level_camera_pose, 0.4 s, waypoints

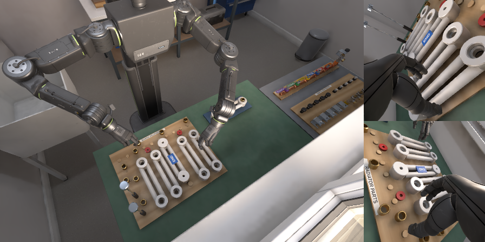R -228 734 362, 0 100 0, 93 0 -38, 54, tips 12 6 104, 20 72 105, 5 72 105, -8 34 56, -17 32 50. L 142 778 375, 14 96 -22, 81 1 58, 60, tips 13 -3 105, 20 -76 106, 5 -76 105, -8 -34 55, -18 -33 50. Base. Camera 1642, 2 84 54, 100 -2 0
R443683341500600500593500462054t500500500i500500500m500500500r500500500l500500500 L535695344514596478581501558060t500500500i500500500m500500500r500500500l500500500 B500500500

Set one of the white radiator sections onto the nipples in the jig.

R438683339499600501592501461054t500501500 L533695341515596476585500553061i500501500m500501500l499500499
